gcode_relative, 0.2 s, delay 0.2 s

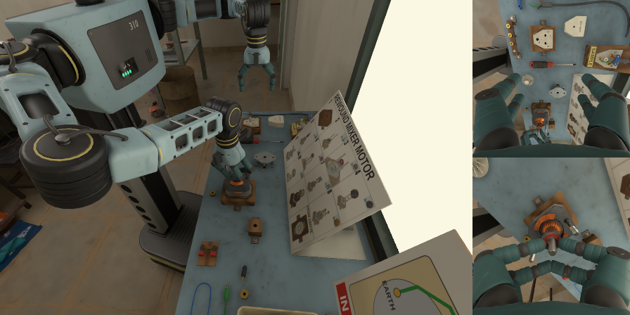R 417 -88 118, 1 1 -100, 94 -34 1, 14, tips 19 -14 106, 19 16 108, -19 4 108, -19 -5 108. L 402 229 251, 0 0 -100, 97 25 0, 90, tips 19 53 131, 19 -53 131, -19 -53 131, -19 53 131. Base. Camera 611 -478 619, -29 65 -70, 94 34 -7

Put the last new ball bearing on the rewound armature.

T1 G91 G1 X0.0 Y0.0 Z-2.5 A0.0 B0.0 C0.0 S0.0
T2 G91 G1 X0.0 Y0.0 Z0.0 A0.0 B0.0 C0.0 S89.5
